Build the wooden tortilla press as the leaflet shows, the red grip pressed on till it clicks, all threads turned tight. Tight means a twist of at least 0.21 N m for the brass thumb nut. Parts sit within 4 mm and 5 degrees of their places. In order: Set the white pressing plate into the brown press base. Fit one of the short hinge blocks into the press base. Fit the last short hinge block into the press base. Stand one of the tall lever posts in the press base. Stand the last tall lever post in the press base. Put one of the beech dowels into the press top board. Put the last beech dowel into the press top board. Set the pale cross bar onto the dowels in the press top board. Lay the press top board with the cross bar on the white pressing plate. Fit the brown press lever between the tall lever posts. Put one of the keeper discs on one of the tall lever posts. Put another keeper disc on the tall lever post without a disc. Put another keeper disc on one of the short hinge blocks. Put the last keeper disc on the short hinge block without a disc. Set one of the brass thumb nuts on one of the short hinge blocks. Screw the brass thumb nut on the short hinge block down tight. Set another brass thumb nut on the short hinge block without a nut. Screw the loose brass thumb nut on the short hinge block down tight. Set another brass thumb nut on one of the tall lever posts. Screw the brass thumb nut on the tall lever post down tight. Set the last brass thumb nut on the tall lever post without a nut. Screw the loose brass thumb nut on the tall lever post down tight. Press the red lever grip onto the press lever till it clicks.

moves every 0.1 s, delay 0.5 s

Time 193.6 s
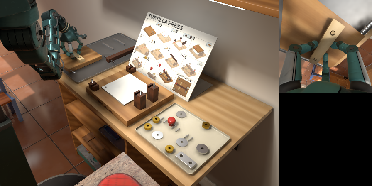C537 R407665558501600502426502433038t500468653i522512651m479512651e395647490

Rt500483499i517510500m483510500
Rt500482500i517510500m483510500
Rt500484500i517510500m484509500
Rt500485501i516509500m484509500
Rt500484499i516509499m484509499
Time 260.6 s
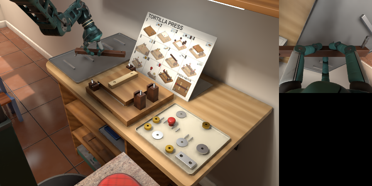C537 R439659555505599516428492569029t500480651i517510651m475514653e410593489

R501497498504527503500t499506497i488501496m526487486
R500496499505526503500t499506498i488501497m526487487
R499495499505526503500t499506498i489501497m526487487
R499494498505527503500t499506498i488501496m526487487
R499493499505527504500t499506498i488501496m526487487
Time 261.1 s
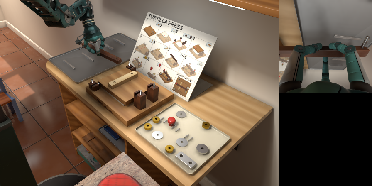C537 R441659556509598518469486594029t500480651i517510651m475514653e414587495

R499491499505527504500t499506498i488501496m526487487
R499489499504526504500t499506497i488501496m526487487
R498488498504526505500t499506497i489501496m525487487
R499486499503527505500t499506497i489501496m525487487
R499487498502527505500t499506497i489501496m525487487
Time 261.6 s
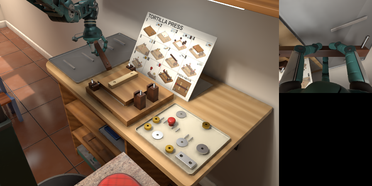C537 R442659558513597519517479596029t500480651i517510651m475514653e418583498

R500486499502527504500t499506497i488501496m526487487
R501487496500526504500t499506498i488501496m526487487
R502487495498526505500t499506498i488501496m526487487
R503487494498526505500t499506498i488501496m526487487
R504487492498527504500t499506497i488501496m526487487
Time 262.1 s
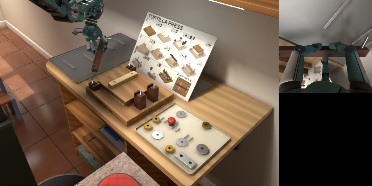C537 R442658558513598516561479576029t500480651i517510651m475514653e421583497

R507486489499527503500t499506497i488501496m526487487
R510484486499527503500t499506497i488501496m526487487
R512485480499527502500t499506497i488501496m526487486
R514485476498527502500t499506497i488501496m526487486
R516485474499527501500t499506498i488501496m526487487
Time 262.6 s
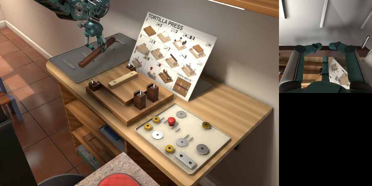C537 R443655557510599505591489540029t500480651i517510651m475514653e426581497

R518485473499527501500t499506498i488501496m526487487
R520489466499526501500t499506498i488501496m526487487
R523494460498525501500t499506497i488501496m526487487
R525497456498525501500t499506497i488501496m526487487
R526497455499524501500t499506497i488501496m526487487
